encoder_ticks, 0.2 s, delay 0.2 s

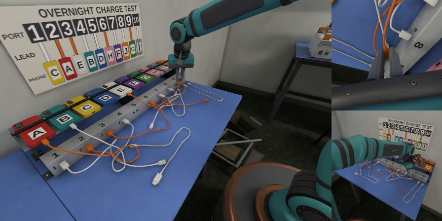R joints 44 2 110 -9 59 44, 492 -460 93, 2 -20 -98, 99 10 0, 11. Camera 526 227 403, 4 -80 -59, -100 -4 -2
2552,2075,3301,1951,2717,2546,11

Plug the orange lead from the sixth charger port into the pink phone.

2561,2093,3265,2012,2747,2308,0
